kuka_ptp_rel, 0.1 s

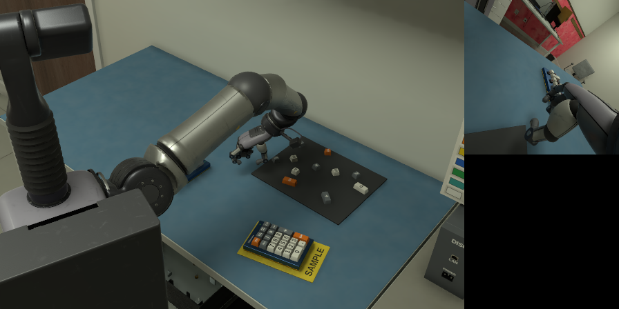R joints 154 64 -43 66 12 -78 -138, 293 -521 847, 2 6 -100, 38 92 7, 23, tips 14 15 90, 13 64 91, 5 36 62, -8 34 55. Torso joints 722. Base. Camera -682 65 1787, 68 -38 -62, -48 -88 1

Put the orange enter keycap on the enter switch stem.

PTP_REL {A1 -0.44, A2 -0.40, A3 -3.23, A4 -0.61, A5 4.02, A6 0.32, A7 0.13}
GRIP(22.7)
